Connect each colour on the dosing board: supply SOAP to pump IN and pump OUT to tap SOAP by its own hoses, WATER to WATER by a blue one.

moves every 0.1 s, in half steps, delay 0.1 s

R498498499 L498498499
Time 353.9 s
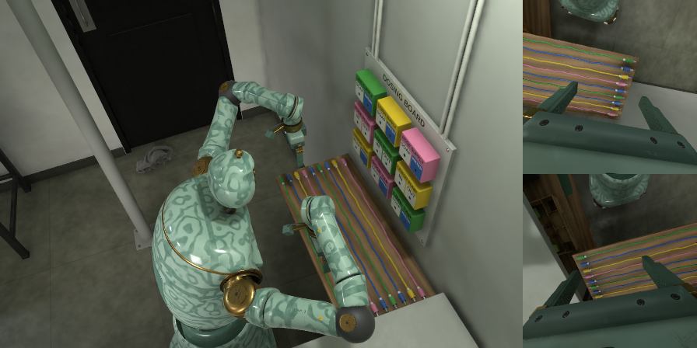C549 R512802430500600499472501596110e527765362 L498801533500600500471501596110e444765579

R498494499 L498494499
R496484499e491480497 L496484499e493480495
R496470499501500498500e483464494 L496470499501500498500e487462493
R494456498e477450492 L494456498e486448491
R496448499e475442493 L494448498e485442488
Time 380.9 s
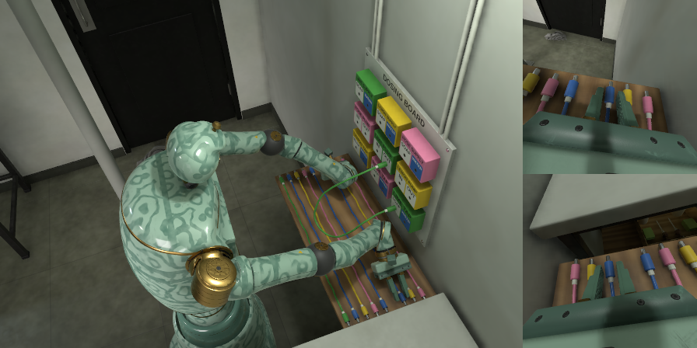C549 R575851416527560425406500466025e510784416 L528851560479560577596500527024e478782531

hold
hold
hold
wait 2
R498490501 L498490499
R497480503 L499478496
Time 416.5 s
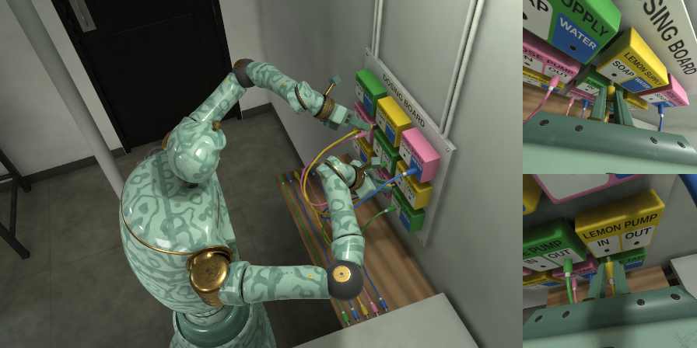C549 R563768463574564523530500405015e522743378 L552738496584555496528450418014e463726555

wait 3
R502500501 L502496501500502500500
R506500502500498500500 L506494500
R512500503 L510494503
R517498505 L513496504
R519498506 L517498505
R519498508500500500500 L519498506
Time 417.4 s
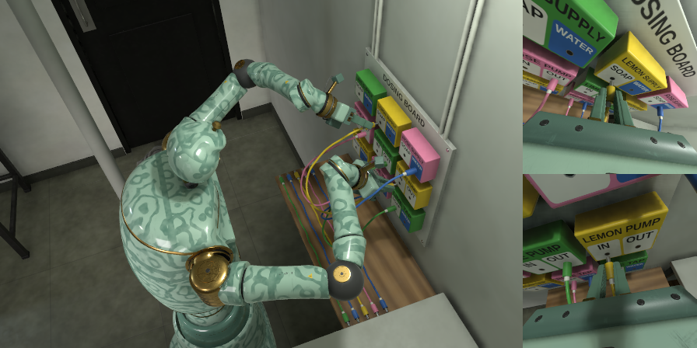C549 R566769464573564524530500405015e522744379 L555737496583555495528450418014e464726554

R512498503 L512498503
hold
hold
hold
hold
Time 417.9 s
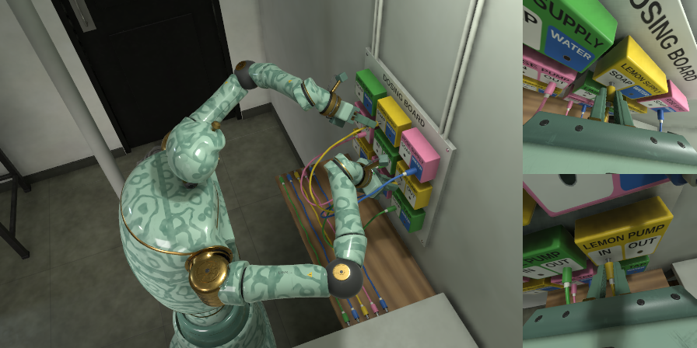C549 R568769465573564523530500405015e522744380 L557737497583555495528450418014e465727553

hold
R512500503 L513500504
R521500508 L521500506
R526502510 L527500506
R528502510 L529502506499500498500
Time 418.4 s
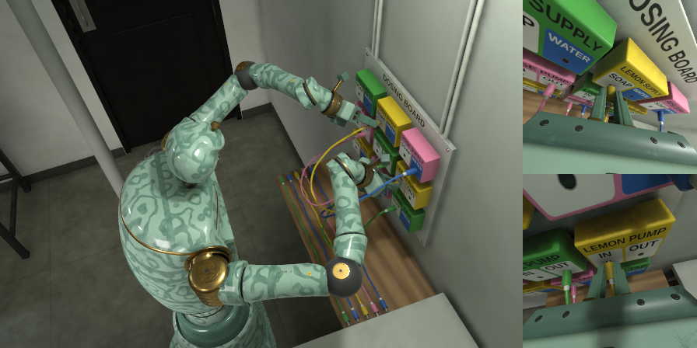C549 R570769465573565523530500405015e522745381 L558737498583556495528450418014e466727552

L529502506
R519502508 L524502505
R508500502 L508500502
R496498499 L498498499
R494498498 L494498498
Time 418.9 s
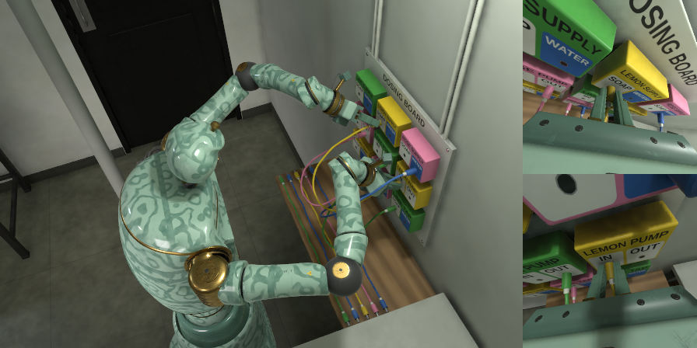C549 R571769465573564523530500405015e522745381 L559737498583555494528450418014e466727553

hold
hold
R496498499500500500510 L496498499500500500510
hold
hold
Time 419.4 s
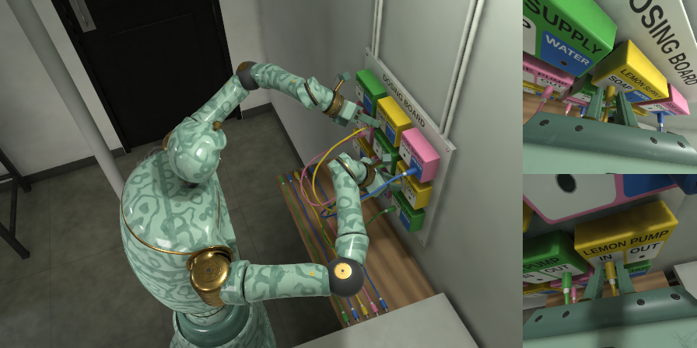C549 R570769465573564523530500405025e522745381 L559737498583555494527450418024e466727553

hold
R498498499 L498498499
R490492497 L492492500
R479482494 L479486500
R462466489501504504500 L464476502502498501500
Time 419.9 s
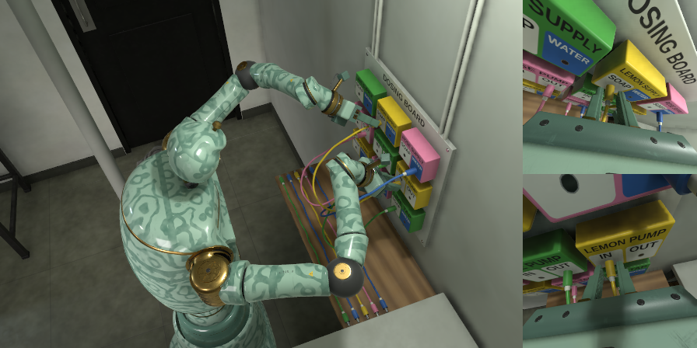C549 R569768465573564523530500405025e522744381 L558736498583555494528449418024e465727553

R446450484500508508500 L455470506501494502500
R432434482500512515500 L454470509503490505500
R426426481501516519500 L456476514504486507500
R429418479502520523500 L462486522504484509500
R432416476503522524500 L466498532504480509500e477470502
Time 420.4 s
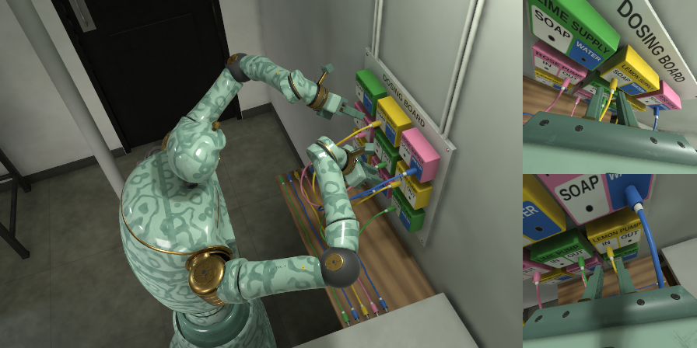C549 R553752460568572517520504402025e520731380 L547730501581558503536453420024e460720555

R442420464503524524500 L468518545505478510500e477480506
R452426449503526524500 L473534559507474512500e478488510
R471446433504528522500 L478554569508472515500
R489468422502528521500 L480570575508470515500
R508498417503528520500 L484580577506470514500
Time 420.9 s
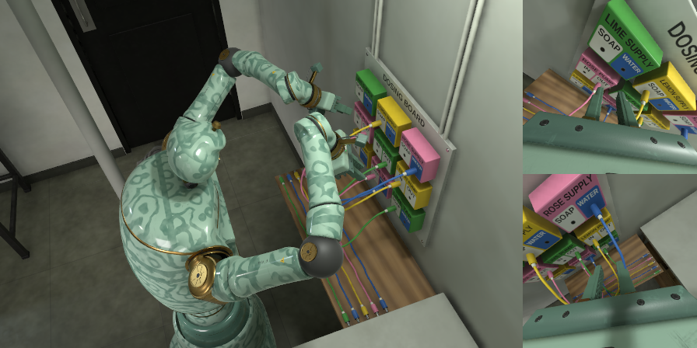C549 R542734447555583506495510401025e510710376 L539739516572566524559462429024e454716557

R521522421501526517500 L488582576506470514500
R532548426501526517500 L491586574506470514500
R537566436502528515500 L492584571504472514500
R540580447502528513500 L491584568504474514500
R540586455503526511500 L492578564505474512500
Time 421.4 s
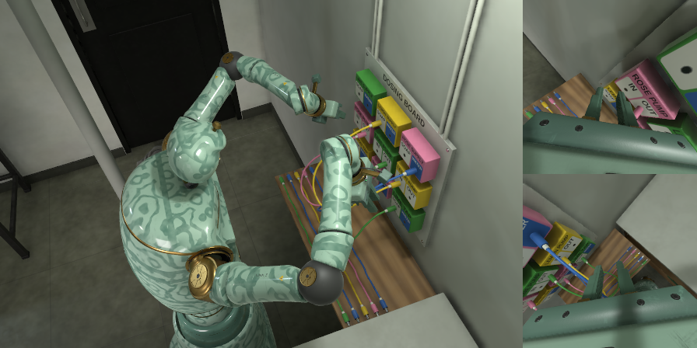C549 R550747426540591495467510406025e509716361 L536764538552572545581475447024e454724562

R540592462501526511500 L493576560505474512500
R540596464502526509500 L494574557503476511500
R540598470502526507500 L493572554503478511500
R539596474502524507500 L491570552504478509500
R538596478500524506500 L492572550504478509500
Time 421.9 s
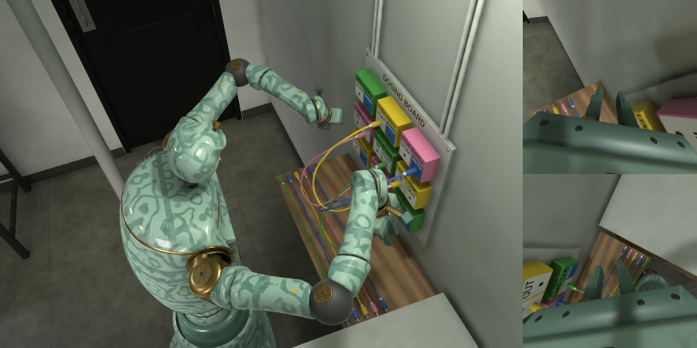C549 R560771418531594489446508416025e513727358 L535782552535575556592484465024e457731563

R537600480499526504500 L492574548504478509500
R534602483499526502500 L492572543504478509500
R532604484498526501500 L490574543504478509500
R526604489494526498500 L489574536504478507500
R521604494493524496500 L489576532504478507500
